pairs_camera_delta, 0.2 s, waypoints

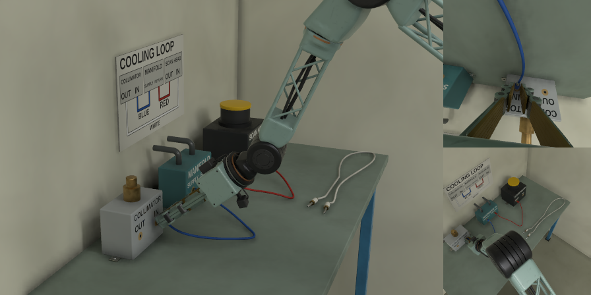R -141 180 1717, -73 51 46, -35 30 -89, 19. Base. Camera 787, 1 -95 -32

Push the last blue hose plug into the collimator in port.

position x=+0 y=+0 z=+0 rotation rx=+0.1 ry=-0.2 rz=-0.1 grip=+9 | base forward=+0 left=+0 turn_left=+0.0
